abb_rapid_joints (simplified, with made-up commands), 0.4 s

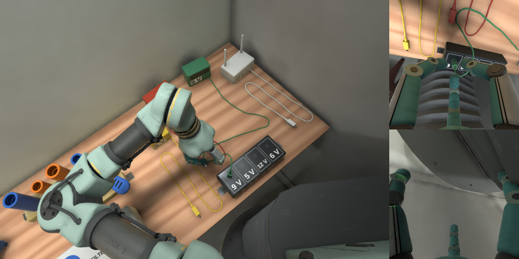R joints -32 7 -10 70 8 -36 4, 46 -231 372, 12 0 -99, 94 32 11, 142, tips 0 -82 147, 71 41 147, -71 41 147. L joints 57 62 -55 128 -122 117 12, 335 250 912, -17 -25 -95, 97 -22 -11, 26, tips 0 21 147, 18 -11 147, -19 -11 147. Torso joints 345. Camera 130 240 1539, 42 7 -90, -9 -99 -11
T_ROB_R: MoveAbsJ [-31.9,7.3,-9.8,70.2,8.1,-35.6,3.6], v10, fine, tool0;
T_ROB_R: g_MoveTo 142.1;
T_ROB_R: Set_thumb [0.0,-81.8,146.7];
T_ROB_R: Set_index [70.7,40.8,146.7];
T_ROB_R: Set_middle [-70.7,40.8,146.7];
T_ROB_L: MoveAbsJ [56.9,62.3,-54.6,127.6,-122.0,116.7,11.6], v10, fine, tool0;
T_ROB_L: g_MoveTo 26.2;
T_ROB_L: Set_thumb [0.0,20.8,146.8];
T_ROB_L: Set_index [18.1,-10.8,146.6];
T_ROB_L: Set_middle [-18.7,-10.6,146.7];
Set_torso [345.2];

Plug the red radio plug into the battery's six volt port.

T_ROB_L: MoveAbsJ [62.3,57.3,-60.1,113.6,-128.7,129.1,29.0], v150, fine, tool0;
T_ROB_L: g_MoveTo 26.6;
T_ROB_L: Set_thumb [0.0,21.3,146.6];
T_ROB_L: Set_index [18.4,-10.7,147.1];
T_ROB_L: Set_middle [-19.2,-11.1,147.0];
